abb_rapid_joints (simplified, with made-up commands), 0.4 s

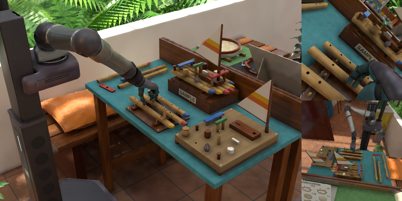R joints 89 78 51 118 -146 22 64, 419 -199 76, 2 -3 -100, 100 6 1, 32, tips 15 23 124, 24 70 125, 6 70 125, -10 41 62, -22 39 58. Torso joints 819. Base. Camera -476 -1471 986, 50 70 -50, 80 -59 -3
MoveAbsJ [88.8,78.2,51.0,118.5,-145.9,22.4,64.4], v10, fine, tool0;
g_MoveTo 32.2;
Set_thumb [14.8,23.0,124.4];
Set_index [23.9,70.2,125.0];
Set_middle [5.8,70.3,125.0];
Set_ring [-9.8,40.5,62.0];
Set_little [-21.7,39.5,57.9];
Set_torso [818.7];
Set_base [0.0,0.0,0.0];

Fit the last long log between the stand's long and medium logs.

MoveAbsJ [68.9,74.3,48.5,117.5,-141.9,15.0,58.7], v300, fine, tool0;
g_MoveTo 32.1;
Set_thumb [15.0,23.4,124.4];
Set_index [23.9,69.6,124.9];
Set_middle [5.7,70.4,125.0];
Set_ring [-9.8,40.6,65.2];
Set_little [-20.7,39.5,58.9];
Set_torso [819.7];
Set_base [0.0,-0.2,0.0];
